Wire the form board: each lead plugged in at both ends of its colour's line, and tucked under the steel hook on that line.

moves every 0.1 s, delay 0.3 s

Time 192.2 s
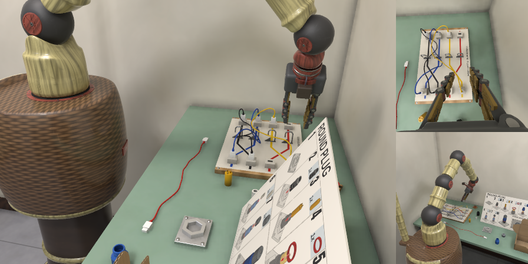C526 R568593462511589544597500477042e484461452

R488502518493498501500
R485503526491497502500
R480505533488497502500
R477507537486496503500
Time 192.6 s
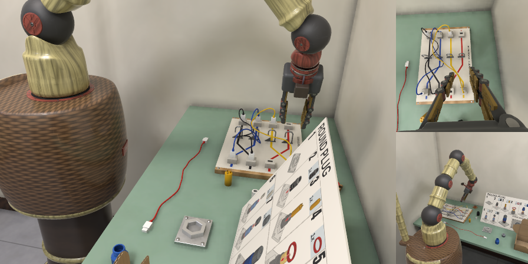C526 R566594465509591541598500478042e484459456

R476507539486496503500
R476507539486496503500
R476508537486496502500
R477509536486495502500
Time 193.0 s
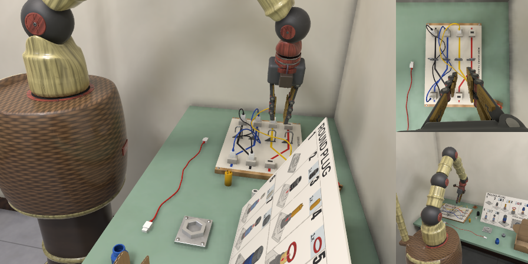C526 R559596478505596526598500482021e482455465

R479511532487496502500
R482514527488496502500
R486517519491497501500
R491519512493498501500
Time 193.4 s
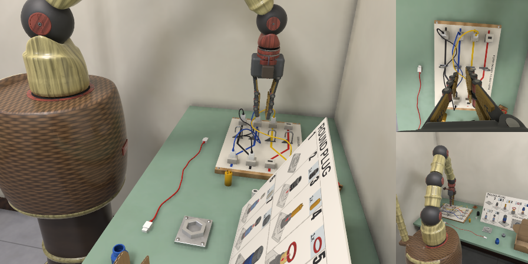C526 R549601493501600506599500488020e479452481

R495517504
R497514501
R498509498
R498505499
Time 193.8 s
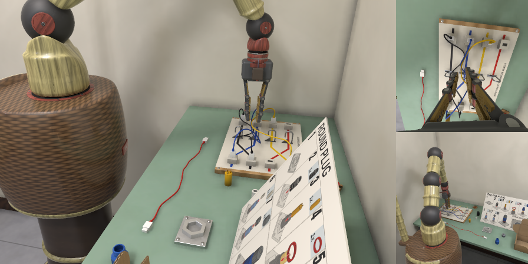C526 R545608501499600493600500492020e481456492

R499501499500500499500
hold
hold
hold
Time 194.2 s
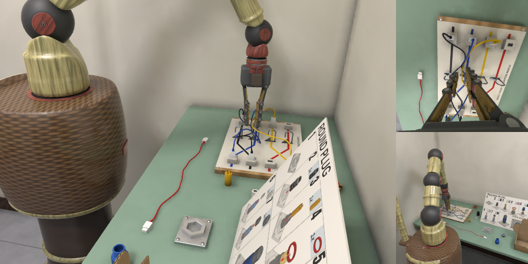C526 R544612501499600493600500492020e483458493

hold
R499499498500500500480
R499499497
hold
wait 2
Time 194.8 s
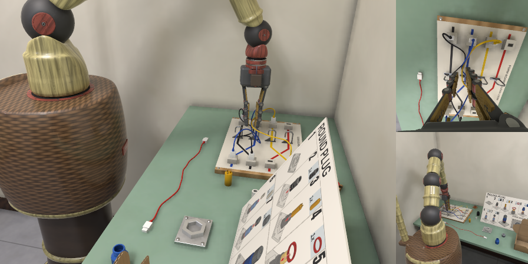C526 R544612501500600493600500492020e483459493

hold
hold
hold
hold
